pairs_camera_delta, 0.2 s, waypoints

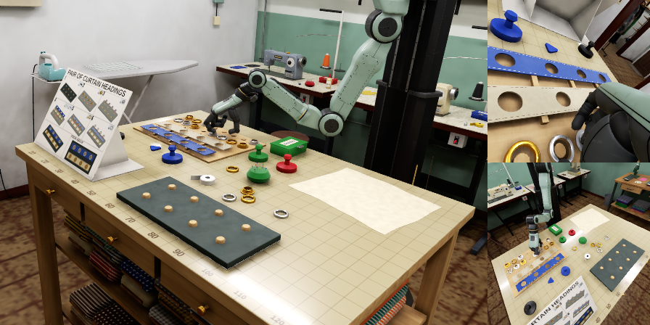R -87 -115 1783, -7 92 38, -100 -5 -6, 29, tips 22 23 129, 22 90 130, 8 52 89, -13 49 80. Base. Camera 595, 7 -92 -37

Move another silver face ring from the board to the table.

position x=-2 y=+19 z=+8 rotation rx=+0.0 ry=-0.1 rz=+0.2 grip=+1 thumb thumb_x=+0 thumb_y=+0 thumb_z=+0 index index_x=+0 index_y=+0 index_z=+0 middle middle_x=+0 middle_y=+0 middle_z=+0 ring ring_x=+0 ring_y=+0 ring_z=-1 | base forward=+0 left=+0 turn_left=+0.0
